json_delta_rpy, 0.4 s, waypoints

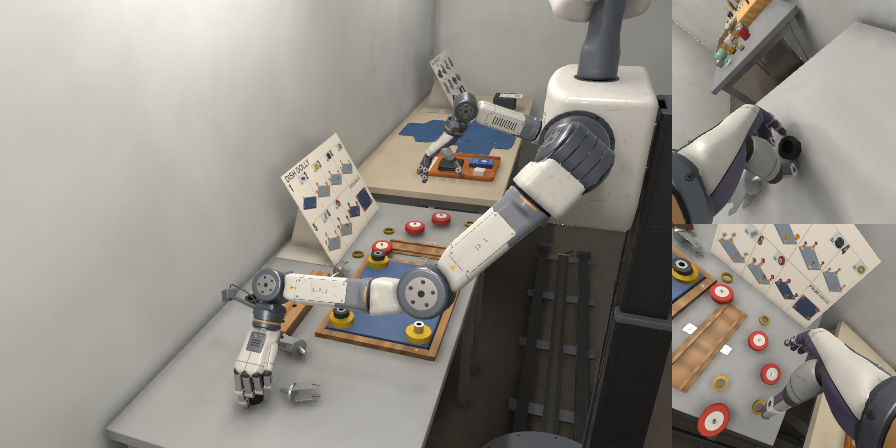R 427 -425 186, -24 0 -97, 97 2 -24, 96, tips 15 -12 123, 21 106 124, 4 106 125, -13 107 122, -28 104 102. L 614 448 18, 0 0 -100, 3 -100 0, 31, tips 15 -15 124, 15 -78 126, 7 -44 74, -10 -40 66, -22 -39 59. Base. Camera 78 1219 847, 36 -82 -44, -92 -38 -4

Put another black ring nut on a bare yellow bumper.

{"right": {"position": {"x": 0.3, "y": -0.1, "z": -0.3}, "rotation": {"roll": 0.0, "pitch": -0.1, "yaw": 0.0}}, "left": {"position": {"x": 0.4, "y": -0.4, "z": 0.1}, "rotation": {"roll": -0.1, "pitch": 0.0, "yaw": -0.4}, "grip": 0.22, "thumb": {"thumb_x": 0.0, "thumb_y": -12.0, "thumb_z": 0.0}, "index": {"index_x": 0.0, "index_y": 13.0, "index_z": 0.0}, "middle": {"middle_x": 0.0, "middle_y": 0.0, "middle_z": 0.1}, "ring": {"ring_x": 0.0, "ring_y": 0.0, "ring_z": 0.1}, "little": {"little_x": 0.2, "little_y": 0.0, "little_z": 0.1}}}
